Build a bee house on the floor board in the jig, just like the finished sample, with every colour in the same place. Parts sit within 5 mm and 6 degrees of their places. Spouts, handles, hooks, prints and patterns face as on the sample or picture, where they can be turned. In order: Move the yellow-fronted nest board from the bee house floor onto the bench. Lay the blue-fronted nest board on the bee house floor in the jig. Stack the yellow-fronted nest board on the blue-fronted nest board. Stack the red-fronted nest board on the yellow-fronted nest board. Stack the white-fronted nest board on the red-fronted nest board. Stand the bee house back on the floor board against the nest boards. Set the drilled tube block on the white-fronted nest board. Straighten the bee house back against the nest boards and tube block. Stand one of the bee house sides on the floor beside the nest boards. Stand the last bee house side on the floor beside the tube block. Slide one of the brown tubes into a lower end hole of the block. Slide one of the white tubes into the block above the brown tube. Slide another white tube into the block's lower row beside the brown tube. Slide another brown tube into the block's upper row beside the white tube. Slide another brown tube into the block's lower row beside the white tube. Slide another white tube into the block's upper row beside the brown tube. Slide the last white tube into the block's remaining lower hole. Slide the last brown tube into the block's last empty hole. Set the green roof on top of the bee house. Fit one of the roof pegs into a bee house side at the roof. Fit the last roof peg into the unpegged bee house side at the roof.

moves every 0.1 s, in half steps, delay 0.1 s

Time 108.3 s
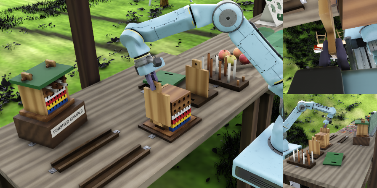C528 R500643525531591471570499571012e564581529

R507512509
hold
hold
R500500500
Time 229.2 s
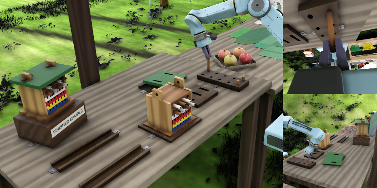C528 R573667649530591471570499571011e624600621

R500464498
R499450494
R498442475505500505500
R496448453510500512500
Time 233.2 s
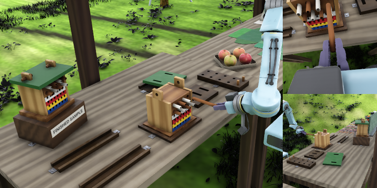C528 R552660515435542564570500571011e611578531

R483500517
R487500514
R490500510
R490500509
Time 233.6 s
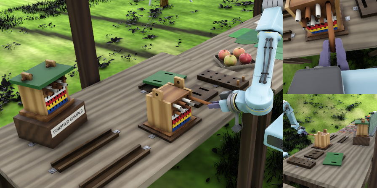C528 R549660519435542564570500571011e610578533

R493500507
R495500505
hold
hold
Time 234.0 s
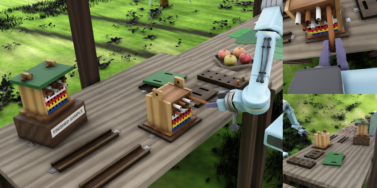C528 R547660520435542564570500571011e610578534

hold
R497500504
R490500509
R483500517
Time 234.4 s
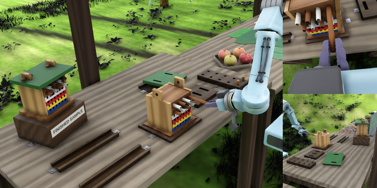C528 R546660521435542564570500571011e610578534

R476500522
R471500527
R469500529
R468500531
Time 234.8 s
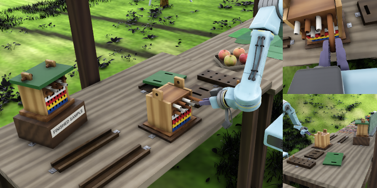C528 R541660526435542564570500571011e609578537

R470500531
R473500530
R473500526
R481500519
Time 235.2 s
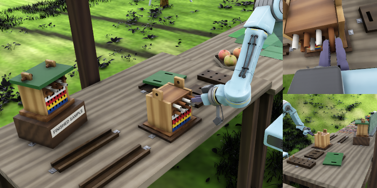C528 R534660533435542564570500571011e607579541

R488500510
R493500505
R495500503
hold
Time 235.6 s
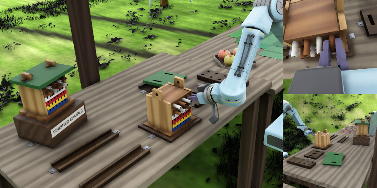C528 R532660535435542564570500571011e606580542

hold
hold
R500500500500500500508
hold
hold
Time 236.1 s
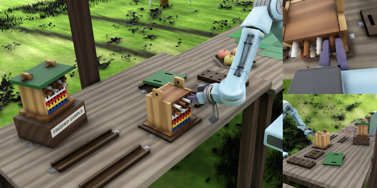C528 R532660535435542564570500571013e606580543

hold
R500500498
hold
R498500498
hold
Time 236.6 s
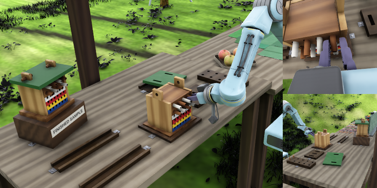C528 R532660535435542564570500571019e606580542

hold
hold
R505500495
R514500488
R526500476
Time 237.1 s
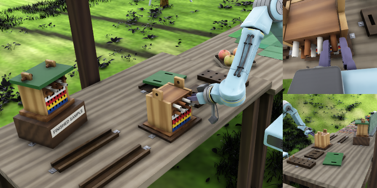C528 R532660534435542564570500571019e606580542

R536500466
R548500457
R557502463503498496511e513492482
R561510500510494488500
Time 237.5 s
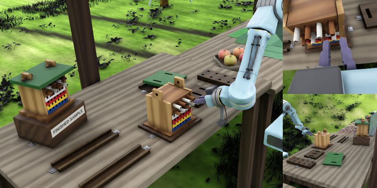C528 R540660527435542564570500572019e608578538

R555516544516490478500
R536518577517488474500
R514518594517488472500
R495518599519488473500
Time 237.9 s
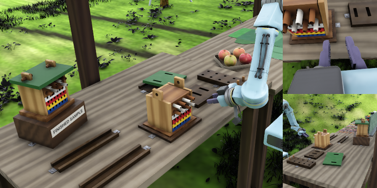C528 R551663534437544563564484575030e613575541

R484516595519486473500
R476516593519486471500
R471514588517488472500
R468512580517488472500
